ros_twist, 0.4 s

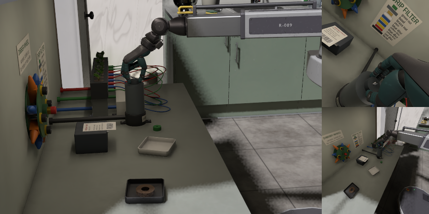R 792 -174 981, 0 0 -100, 100 -4 0, 26, tips 15 26 122, 24 66 123, 6 67 123, -8 28 64, -17 31 56. Camera 906 1580 1486, -12 -94 -33, -99 13 -2

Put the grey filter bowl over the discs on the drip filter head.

twist: {linear: {x: 0.000, y: 0.000, z: -0.002}, angular: {x: 0.00, y: 0.00, z: 0.00}}
gripper: {position: 0.029}
thumb: {thumb_x: -0.001, thumb_y: -0.016, thumb_z: 0.002}
index: {index_x: 0.001, index_y: 0.012, index_z: 0.002}
middle: {middle_x: 0.000, middle_y: 0.012, middle_z: 0.002}
ring: {ring_x: -0.002, ring_y: 0.000, ring_z: 0.003}
little: {little_x: 0.000, little_y: 0.000, little_z: 0.000}
